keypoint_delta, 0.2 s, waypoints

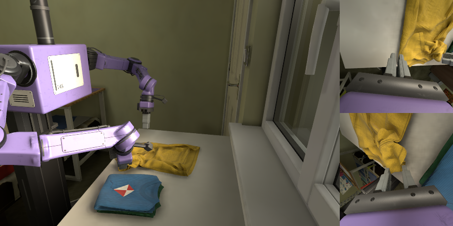R -184 453 708, -21 81 55, 29 59 -76, 32. L -117 410 967, -5 96 -27, -19 -28 -94, 10. Base. Camera 1258, 0 33 94, 100 -1 0

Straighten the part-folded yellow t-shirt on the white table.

R503494491 L500500500499499496501501504
